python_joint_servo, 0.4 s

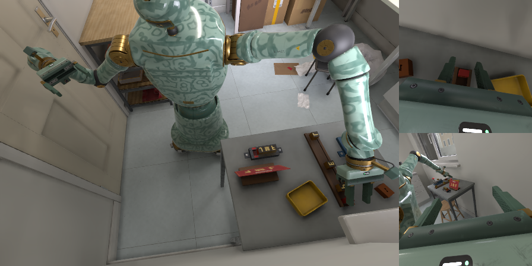R joints 5 47 67 129 -72 96 -60, 358 -344 299, 49 87 -7, 87 -49 6, 110. L joints -24 134 -22 79 -104 -16 79, 621 640 64, 70 17 -69, 25 -97 1, 42. Torso joints 147. Base. Camera 784 205 732, -49 -14 -86, -11 99 -9
right.servo_j([0.093, 0.819, 1.175, 2.253, -1.260, 1.681, -1.056])
right.gripper.move(0.110)
left.servo_j([-0.422, 2.337, -0.376, 1.383, -1.813, -0.284, 1.372])
left.gripper.move(0.042)
torso.move(0.147)
base.move(0.000, 0.000, 0.000)

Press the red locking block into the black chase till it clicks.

left.servo_j([-0.470, 2.277, -0.285, 1.370, -1.787, -0.220, 1.255])
